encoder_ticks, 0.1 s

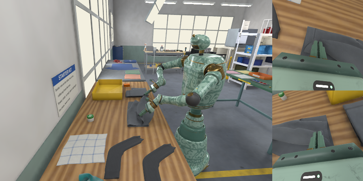R joints 71 49 -105 122 30 -88 127, 483 -201 924, 77 -3 -63, -5 -100 -1, 4. L joints 65 34 -92 92 31 -66 100, 592 151 884, 74 -5 -67, -7 -100 0, 4. Torso joints 379. Base. Camera 792 1217 1518, -13 -92 -36, -99 13 2
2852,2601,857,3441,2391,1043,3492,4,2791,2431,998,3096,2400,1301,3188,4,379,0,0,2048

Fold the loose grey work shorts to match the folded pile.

2806,2594,845,3430,2316,1032,3527,1,2770,2430,999,3090,2355,1310,3207,2,379,0,0,2048
